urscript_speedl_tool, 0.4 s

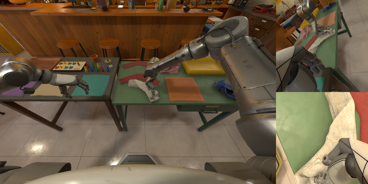R 119 569 462, 34 74 -58, -37 67 64, 0, tips 17 42 135, 28 52 135, 7 53 136, -12 51 131. L -341 414 328, 0 100 0, -87 0 -50, 69, tips 12 -8 134, 25 -94 135, 7 -93 135, -11 -94 131. Base. Head 0 50. Camera 1415, 0 77 64, 100 0 0

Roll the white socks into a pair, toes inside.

speedl(in_tool([-0.001, -0.031, 0.011, -0.64, 0.00, -0.01]), a=5) # right
rq_move(255) # right
set_thumb([0.000, 0.000, 0.000]) # right
set_index([0.000, 0.000, 0.000]) # right
set_middle([0.000, 0.000, 0.000]) # right
set_ring([0.000, 0.000, 0.000]) # right
speedl(in_tool([0.000, 0.000, 0.000, 0.00, 0.00, 0.00]), a=5) # left
rq_move(85) # left
set_thumb([0.000, 0.000, 0.000]) # left
set_index([0.000, 0.000, 0.000]) # left
set_middle([0.000, 0.000, 0.000]) # left
set_ring([0.000, 0.000, 0.000]) # left
set_base([0.000, 0.000, 0.000])
set_head([0.00, 0.00])
